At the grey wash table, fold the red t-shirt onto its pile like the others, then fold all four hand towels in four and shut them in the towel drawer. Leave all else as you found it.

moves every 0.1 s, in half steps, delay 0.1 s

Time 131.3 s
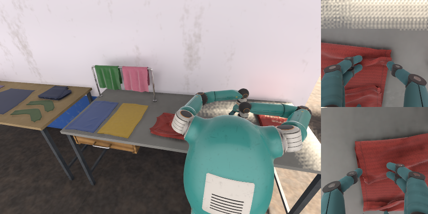C534 R623707461500600500404500530055t500463645i512536647m488535646e696652444 L638707502500600499596500471056t500537645i512464647m488464647e563650495

hold
hold
R500504500m500501500 L500504500
R500510500t500499500i500501500 L498510500
R500516500 L498516500
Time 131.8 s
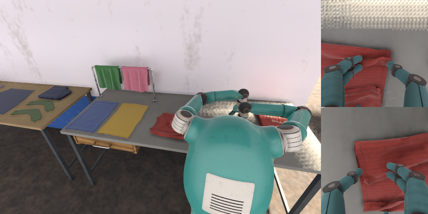C534 R623708461500600500404500530055t500463645i512536647m488536646e696653444 L638708502500600500596500471056t500537645i512464647m488464647e563651495

R500518500m500501500 L498518500t500501500i500499500
R500520500 L498520500
R502520498 L498520500
R502518500 L500516500
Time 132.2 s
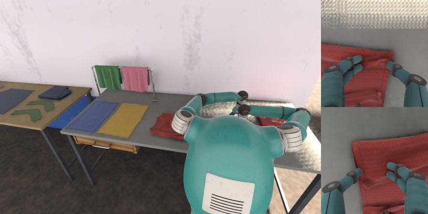C534 R623713461500600500404500529056t500463645i512536646m488536646e696655444 L637712502500600499596500471057t500538645i512464647m488464647e562653495

R500512500 L500510500
hold
R500502500 Lm500499500
L500502500
hold
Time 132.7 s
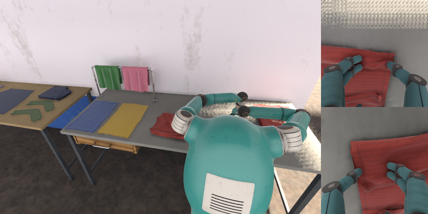C534 R623714461500600500404500529056t500463645i512536646m488536646e696656443 L638713502500600500596500471057t500538645i512464647m488464646e562654495

Lm500499499
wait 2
R500504500 L500504500
R500506500 Li500499499m500499500
R500506500 L500504500
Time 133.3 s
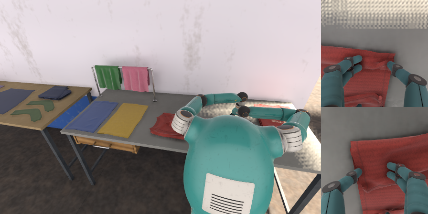C534 R623715461500600500404500530057t500463645i512536646m488536646e696657443 L638714502500600500596500471057t500538645i512464647m488463646e563654495

R500504500 L500504500m500499501
R500504500 L500506500i500499500
R500504500 Lm500499501
R500504500i500501500 L498504500
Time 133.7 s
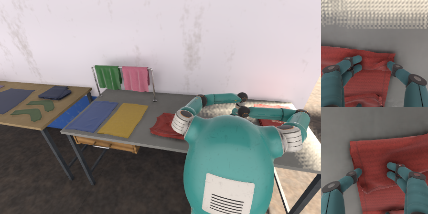C534 R623715461500600500404500530057t500462645i512536646m488536646e696657443 L638714502500600500596500471057t500538645i512463646m488463647e563654495

Rt500499500 L498506500i500499501
R500506500t500499501m500501501
hold
Lt500501501
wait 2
Rt500505500i500495500m500495500 Lt500495500i500505500m500505500
R500504500
Rt500505500m500495500 Lt500495500i500505500m500505500
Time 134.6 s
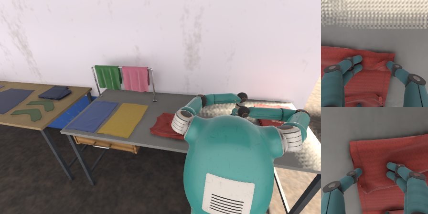C534 R623715461500600500404500530053t500464646i512534646m488534647e696657443 L638714502500600500596499471052t500535646i512466647m488466647e562654495

Rt500505500i500495500m500495500 Lt500495500i500505500m500505500
Rt500505500i500495500m500495500 L500506500t500495500i500505500m500505500
Rt500505500m500495500 Lt500494500i500505500m500505500
Rt500506500i500495500m500495500 Lt500494500i500505500m500505500
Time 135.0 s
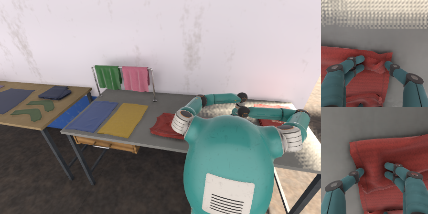C534 R623715461500600500404500529043t500469646i512529646m488529647e696657443 L638714502500600500596499471042t500530646i512471647m488470647e562654495

Rt500506500i500495500m500494500 Lt500494500i500505500m500505500
R500506500t500506500 Lt500494500i500505500m500505500
Rt500506500i500495500m500494500 Lt500494500i500505500m500505500
Rt500506500i500495500m500494500 Lt500494500i500505500m500505500
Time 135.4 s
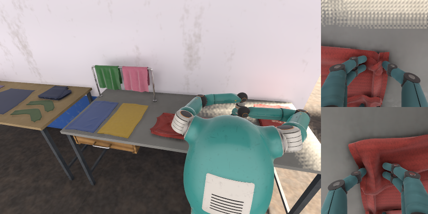C534 R623715461500600500404500529032t500475646i512525646m488524647e696657443 L638714502500600500596499471031t500524646i512476647m488475647e562654495

Rt500506500m500494500 Lt500494500i500505500m500505500
Rt500505500i500495500m500494500 Lt500494500i500505500m500505500
Rt500506500i500495500m500494500 Lt500494500i500505500m500505500
R502504500t500506500m500494500 Lt500494500i500506500m500505500
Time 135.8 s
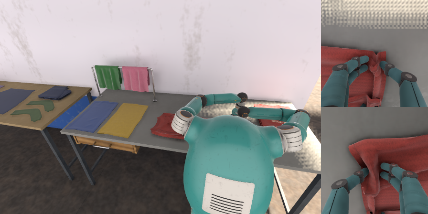C534 R623715461500600500404500529024t500480646i512521647m488520647e696657443 L638714502501600500596499471022t500519646i512481647m488478647e562654495

Rt500506500i500495500m500494500 Lt500494500i500506500m500506500
R502506500t500506499i500495500m500493499 Lt500494500i500506500m500506500
Rt500506499i500495500m500493499 Lt500494499i500507499m500506499
Rt500506499i500495500m500493499 Lt500499499i500507499m500507499
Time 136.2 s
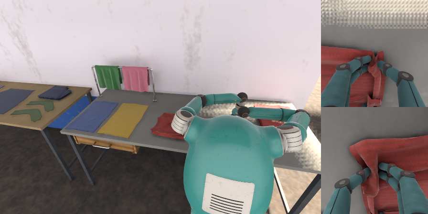C534 R623715461500600500404500529013t500485646i512517647m488514647e696657443 L638714502500600500596499471013t500514646i512486647m488482647e562654495

Rt500506500i500494500m500494500 Li500507499m500507499
Rt500501500m500494500 Li500507499
Ri500494499m500494499 Li500507499m500506499
Ri500493499m500492499 L500506502i500507499m500506499
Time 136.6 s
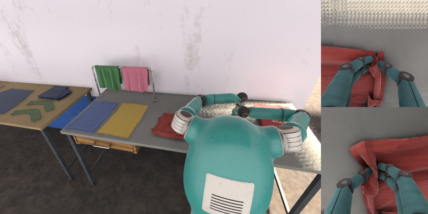C534 R623715461500600501404500529010t500485646i512514647m488511648e696657443 L637714502500600500596500471011t500516646i512489648m488485647e562654495

Ri500493499 Lt500499500i500507499m500506500
Rm500496499 Lt500499500i500508499m500506500
Rt500501499i500494500m500499499 Lt500499500i500503499m500507500
Ri500494500 Lm500508499
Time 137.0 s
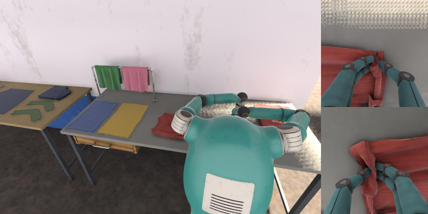C534 R623715461500600501404500529007t500485646i512508647m488509647e696657443 L637714502500600500596500471010t500517646i512492648m488488648e562654495

L502506500t500496499i500506498m500505498
Ri500493499 Lt500491497i500510496m500508496
Rt500505498i500496498m500496498 Lt500486495i500513495m500511495
Rt500510496i500493496m500492497 Lt500485494i500514494m500512495
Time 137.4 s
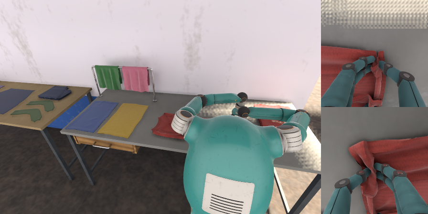C534 R623715461500600500404500529005t500484646i512505647m488508646e696657443 L638714502500600500596500471007t500516646i512493648m488491647e563654495

R502504500t500515494i500490494m500489495
R502504500m500490496 L500506500
hold
R500506502
Ri500490496
hold
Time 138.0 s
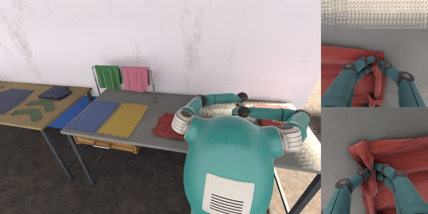C534 R623715461500600500404500529003t500486645i512505646m488506646e696657443 L638714502500600500596500471006t500516646i512494648m488491647e562654495

L500508500
hold
hold
R502504500
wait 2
R498500502 L498502500
R496496503 L494498501
R490486504 L490488504
R487474504 L487476504
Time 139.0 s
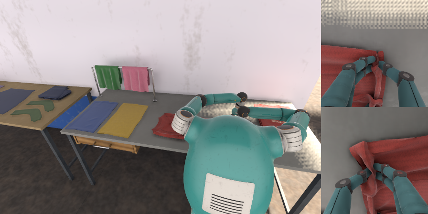C534 R622714461500600500404500530002t500486645i512505647m488506646e695657444 L636713502500600499596500471006t500516646i512494647m488492647e561654496

R481464505 L481464507
R475460506 L475458508
R469456509 L471456509
R465454510 L467454510500502500500
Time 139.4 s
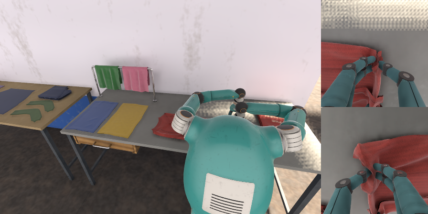C534 R616703463500600500404500530002t500486645i512505647m488506646e690652450 L630703504500600500596500471005t500516646i512494647m488492647e556649499

R461452511 L463454510
R461454511 L461454511
R461456511 L460454513
R460456513 L460456513
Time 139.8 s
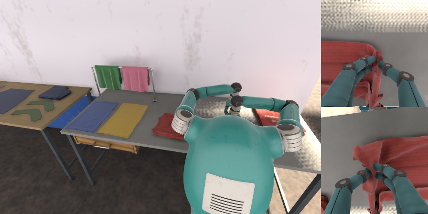C534 R608694465500600500404500529002t500486645i512505647m488506646e682647457 L623693506500600500596500471005t500516646i512494647m488492647e548644502

R458458513 L457460512
R456458514e458456526 L458460513
R453460512e457440522 L456460514
R451460513e455450520 L454460514e456460506
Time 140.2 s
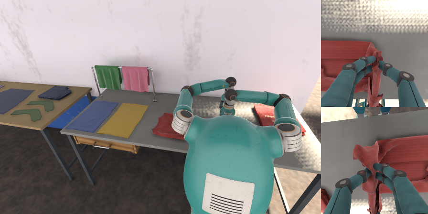C534 R597684469500600500404500530002t500486645i512505647m488506646e672637462 L612683509500600500596500471005t500516646i512494647m488492647e539640504

R452462515 L452460515e452458504
R450464515 L450464515e452472502
R452468515 L452468515e451472500
R456472514 L456472514e455464498
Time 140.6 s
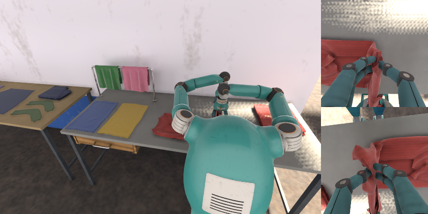C534 R588677472500600500404500530002t500486645i512505647m488506646e661630466 L602676512500600500596500471005t500516646i512494647m488492647e528632505

R463478510 L461480511
R469482509 L471484509
R479490508 L481490505
R489494504 L489494504
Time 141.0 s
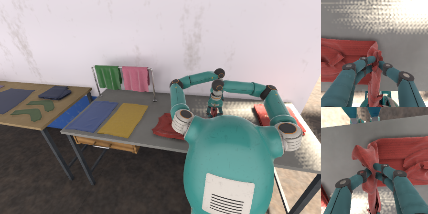C534 R581673474500600500404500530002t500486645i512505647m488506646e654628468 L595672514500600500596500471005t500516646i512494647m488492647e522628504

L494498503
R498498500
L500500500
hold
hold
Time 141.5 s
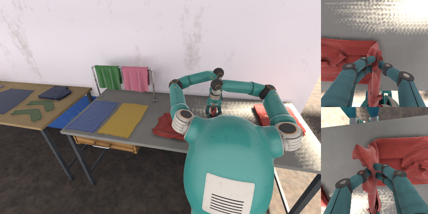C534 R580672474500600500404500529002t500486645i512505647m488506646e653627468 L595672515500600500596500471005t500516646i512494647m488492647e521628504

L500500500
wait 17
B500501500
B500506500
B500512500
B500517500
B500523500
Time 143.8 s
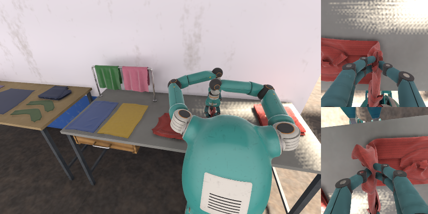C534 R575672476500600500404500529002t500486645i512505647m488506646e649627469 L589672516500600500596500471005t500516646i512494647m488492647e517628506

B500527501
B500530501
B499533500
B499535500
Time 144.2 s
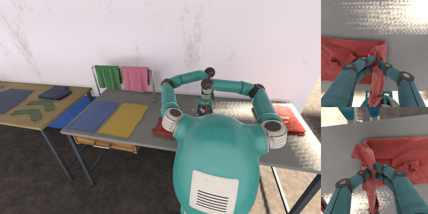C534 R563672479500600500404500529002t500486645i512505647m488506646e636627473 L578672520500600500596500471005t500516646i512494647m488492647e504628509

B500535501
R500500500 B500534501
B500532500
B499529500
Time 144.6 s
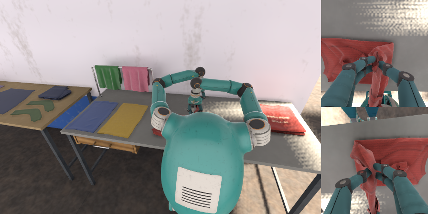C534 R547672484500600500404500529002t500486645i512505647m488506646e621627478 L561672525500600500596500471005t500516646i512494647m488492647e489628514

B499525500
B500521500
B500516500
B500510501
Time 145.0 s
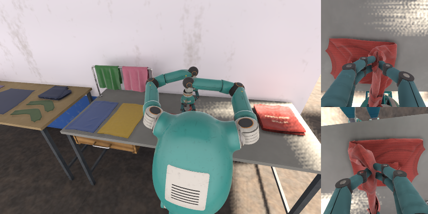C534 R538672486500600500404500529002t500486645i512505647m488506646e612627480 L552672527500600500596500471005t500516646i512494647m488492647e480628516

hold
hold
hold
hold
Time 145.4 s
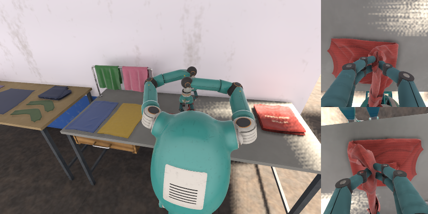C534 R538672486500600500404500529002t500486645i512505647m488506646e611627481 L553672527500600500596500471005t500516646i512494647m488492647e479628517

hold
hold
hold
R496504501 L496504501
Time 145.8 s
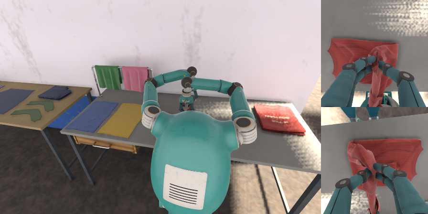C534 R538672486500600500404500529002t500486645i512505647m488506646e611627481 L552672527500600500596500471005t500516646i512494647m488492647e479628517

R490510504t500511495i500493496m500494497 L490512504t500487495i500510495m500507496
R483522505t500507498i500499498m500499499 L483522505t500491498i500503498m500503499
R475530506t500504500i500504500m500503501 L475530506t500495499i500497499m500499500
R469536509t500503500i500505500m500503501 L467536510i500497499m500498500
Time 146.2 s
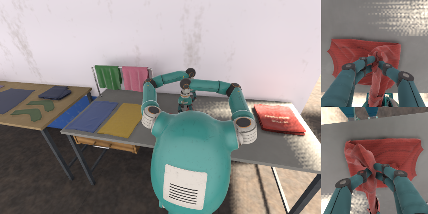C534 R534677487500600500404500529004t500487646i512507646m488508646e608630482 L549677528500600500596500471007t500515646i512491648m488490647e475630517

R466540512t500503500 L463540510t500495499i500498499
R463544510i500502500m500501500 L463544510t500495499i500500499m500501499
R463544510 L463544510t500495499
R463542510t500502499 L463542510m500503499
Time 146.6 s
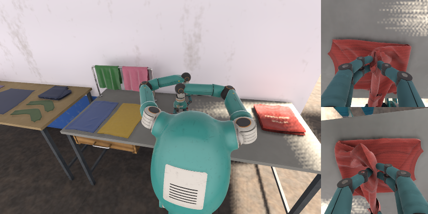C534 R526686490500600500404500529006t500488646i512511647m488511647e600635483 L541686531500600500596500471008t500513646i512488647m488488647e467635516

R463542510t500502499 L463542510t500495499i500503499
R463544510i500499500m500499499 L463544510i500503498
R463542510m500498499 L463544510t500495498i500504498m500504498
R467538510 L465540510m500505498
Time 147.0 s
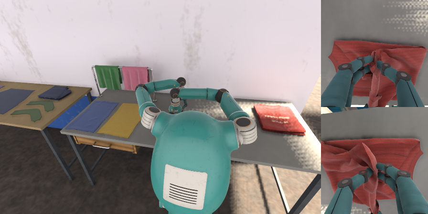C534 R517697492500600500404500529005t500489645i512512647m488511647e592640483 L531697533500600499596500471007t500512646i512488647m488488647e459639514

R473532509i500498499 L471532509i500505498
R481522505m500498499 L481522505m500506498
R488512502 L488514502
R496506503i500498499m500497499 Li500506498
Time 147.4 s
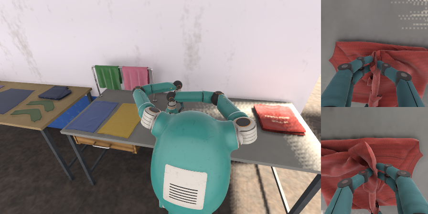C534 R514701493500600500404500529005t500489646i512511647m488511647e587643482 L528701534500600499596500471007t500512646i512488647m488488647e455641513

Lt500495497m500506498
R500500500 Lt500494497m500507498
Ri500498500 Li500506498
Lt500495498i500503499m500504498
R498500500t500506500i500494500m500494500 L498500500t500494498i500504499m500505498
R494500501t500505500m500495500 L492500503t500490496i500507498m500507497
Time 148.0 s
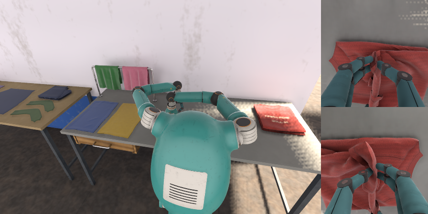C534 R513701494500600500404500529004t500489646i512510647m488510647e587643482 L527701534500600500596500471007t500513646i512489647m488489647e455642512

R487502504t500504500i500494500m500494500 L485502507t500486494i500510496m500511496
R479504506t500501499i500492499m500492499 L475504508
R473508507i500491498 L470506511
R471510507t500506498i500495498m500496498 L466510512
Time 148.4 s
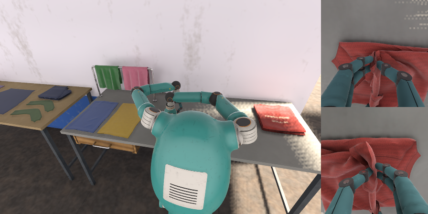C534 R509702495500600500404500529003t500486647i512507648m488507648e582644482 L523702536500600500596500471005t500512646i512489647m488490647e451641511

R471512509t500512495i500493496m500493496 L464512512i500510496
R471514509t500517493i500490495m500490495 L466514514
R473516509t500519492i500487494m500487494 L468516514
R475518508 L470520511
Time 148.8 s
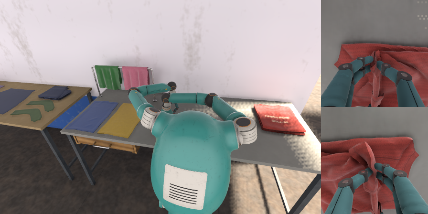C534 R503705496500600500404500529002t500488647i512507648m488508648e575645480 L516705539500600499596499471005t500512646i512489647m488490647e446642509

R479518506 L473520511
R484516503 L481516507
R490510502e489496498 L489510504
Re496494499
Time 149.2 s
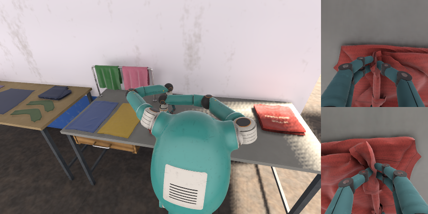C534 R499709497500600500404500529002t500488647i512507648m488508648e571646479 L511709541500600499596499471005t500512646i512489647m488489647e444643507

hold
hold
hold
hold
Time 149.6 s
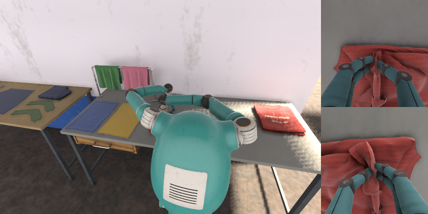C534 R499709497500600500404500529002t500488647i512507648m488508648e571646479 L511709541500600499596499471005t500512646i512489647m488489647e444643507

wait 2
R498500502t500516492i500488494m500488494 L498500502t500488495i500509497m500510496
Rt500509495i500495496m500495496 Lt500493497i500505498m500505498
R498500500t500501498i500502498m500502498 Lt500499499i500500499m500500499
Rt500498499i500504499m500504499 Lt500501500i500499500m500499500
Ri500504499
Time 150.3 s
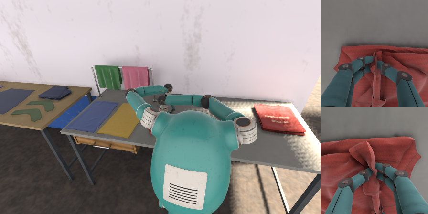C534 R499709498500600500404500529004t500488646i512509647m488510647e571646479 L511709541500600499596499471008t500513646i512488647m488488647e444643507

Ri500503500m500502500
Rt500496500i500505500m500504500 L498500500t500503500i500497500m500497499
R498500500 Lt500504500i500496500
Rt500494500i500506500m500506500 L498502500t500507499i500493499m500493499
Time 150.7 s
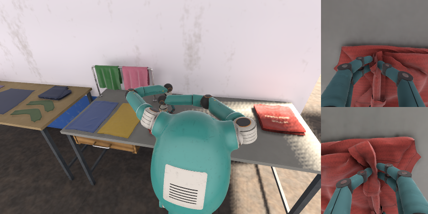C534 R499709498500600500404500529012t500485646i512514647m488514647e570646479 L510709541500600499596500471012t500515646i512486647m488486647e443643507

R496500501 L498502500t500506499i500495500m500495500
Rt500494500i500506500m500507500 L498500500t500507499i500494500m500494500
R498500500m500505500 L496500501t500504500
R498500500t500494500i500507500m500507500 Lt500505500i500494500m500494500
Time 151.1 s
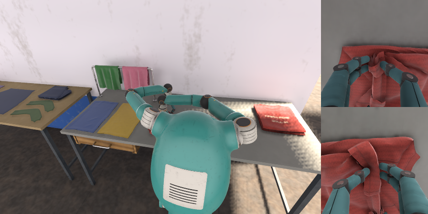C534 R498709498500600500404500529024t500479646i512520647m488520647e570646478 L510709541500600499596500471026t500523645i512480647m488479646e443643507

R496500501i500505500 L498500500
R496498501t500495500i500505500m500505500 L498498500t500504501i500495500m500495500
R496494501 L496494501
R498488500t500496500i500504500m500504500 L496486501t500504500i500496500m500496500
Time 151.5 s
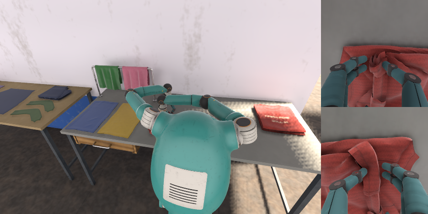C534 R497708498500600500404500529036t500473646i512526647m488526647e569646478 L509709541500600499596499471036t500527645i512474647m488474647e443642506

R498482500 L498480500t500503500
R498474500t500496500i500504500m500503500 L498474500t500504500i500496500m500497500
R496468501m500502500 L496470501
R496468501t500497500i500503500m500503500 L496466501t500503500i500497500m500497500
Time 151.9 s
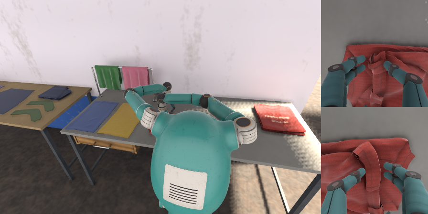C534 R497704498500600500404500529043t500469646i512530647m488530647e568643478 L508704541500600500596500471043t500531646i512470647m488470647e442640506

R496468501 L498466500
R498472500t500498500i500502500m500503500 L498472500t500502500i500498500m500497500
R498480500 L498482500
R498490500m500501500 L500490502t500501500m500499500
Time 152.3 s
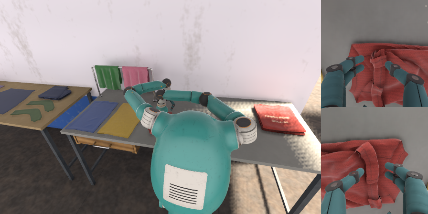C534 R496697498500600500404500529048t500467646i512532647m488532647e568640478 L508697541500600500596500471048t500533646i512468647m488468647e441637506

R500496500
hold
hold
hold
R508500497 L506498497e502492502
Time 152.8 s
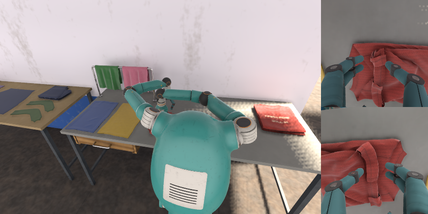C534 R496696498500600500404500529049t500466646i512532647m488533647e568639478 L508696542500600500596500471049t500534646i512468647m488467647e442637506

R517498493t500499500i500501500m500501500 L515496495t500501500i500499500m500499500
R530494489 L533494490
R544492484t500498500i500502500e551492513 L548494485t500502500i500498500
R559494478t500499500m500501500e566494515 L562494483m500499500
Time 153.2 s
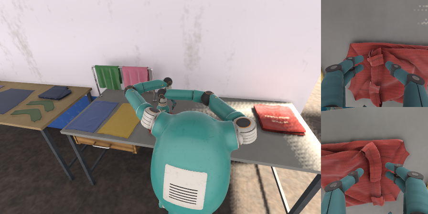C534 R501695496500600500404500529050t500466646i512533647m488533647e575639480 L513695540500600500596500471050t500534646i512467647m488467647e446637508

R568496472t500498500i500502500m500502500e573498514 L570494480i500498500m500498500
R572496471t500499500 L573498477t500501500
R570498472t500499500 L573498479t500501500
R570500472500500500500t500499500 L571500477500500502500
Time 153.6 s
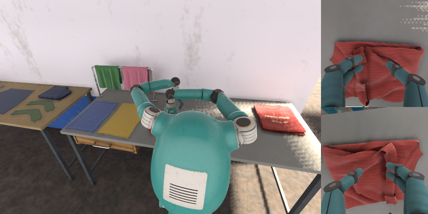C534 R518694490500600501404499529054t500464646i512535647m488535647e592639483 L530694535500600500596500471053t500536645i512465647m488465646e458638513

R570502472501500504500 L571502477501500506500
R570508472501500508500 L573510477503500508500
R570516472500498510500 L573516477504498510500
R568522472500498510500 L569524478504498511500
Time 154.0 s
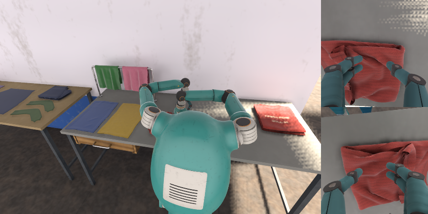C534 R533696483494600502404493528054t500464646i512535647m488535647e611643481 L546696530494600501596506472054t500536645i512465647m488465646e475640517

R566528472502498510500 L567528478504500511500
R559530476502498510500 L559528479502500510500
R547526480501500508500 L548524484501498508500
R532518486501500504500 L530518489
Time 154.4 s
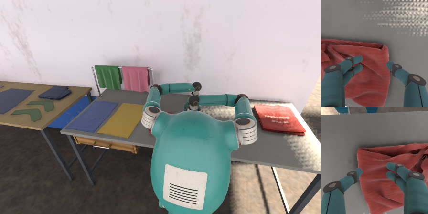C534 R545702478487599503405486527054t500464646i512535647m488535647e629649475 L558702526487599503595514472054t500536645i512465647m488465646e492643517

R517512493500500502500 L519512495502500502500
R508506497
L502502500
hold
